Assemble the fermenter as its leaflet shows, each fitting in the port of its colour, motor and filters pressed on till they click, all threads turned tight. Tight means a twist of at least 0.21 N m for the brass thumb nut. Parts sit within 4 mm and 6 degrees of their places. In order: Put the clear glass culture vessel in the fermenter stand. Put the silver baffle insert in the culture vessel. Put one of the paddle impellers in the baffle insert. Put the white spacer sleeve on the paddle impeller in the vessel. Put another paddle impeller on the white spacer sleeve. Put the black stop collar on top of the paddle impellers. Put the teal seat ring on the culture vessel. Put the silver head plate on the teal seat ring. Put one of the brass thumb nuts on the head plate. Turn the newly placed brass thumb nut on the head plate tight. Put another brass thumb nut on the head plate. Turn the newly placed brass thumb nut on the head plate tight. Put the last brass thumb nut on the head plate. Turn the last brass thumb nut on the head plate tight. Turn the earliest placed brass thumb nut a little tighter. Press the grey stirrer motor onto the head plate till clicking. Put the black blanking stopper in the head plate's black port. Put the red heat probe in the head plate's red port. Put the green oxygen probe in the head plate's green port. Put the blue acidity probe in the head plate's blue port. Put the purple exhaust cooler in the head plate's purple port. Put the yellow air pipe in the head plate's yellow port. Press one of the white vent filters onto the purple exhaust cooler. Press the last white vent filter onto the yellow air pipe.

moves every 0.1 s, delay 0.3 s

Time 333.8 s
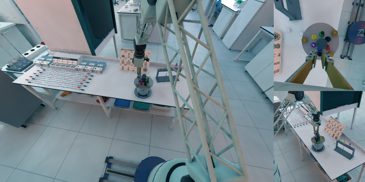C551 R506678441501600499486499401017e524506363

hold
hold
hold
hold
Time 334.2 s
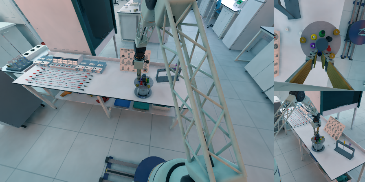C551 R506683441500600499486499401017e524509366

R500500500500500500512
hold
hold
hold
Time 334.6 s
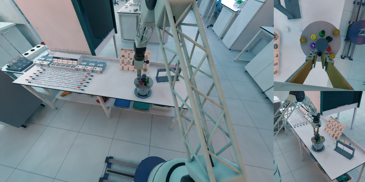C551 R506683441500600499486499401017e524510366

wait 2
R500494500
R500486500
R500472500
R500461500
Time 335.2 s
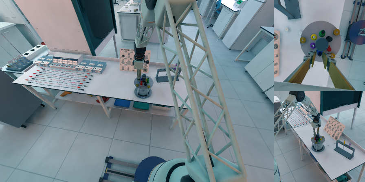C551 R506683441500600499486500401029e524510366

R500453499
R501451500
R509457505
R519466510499499500500
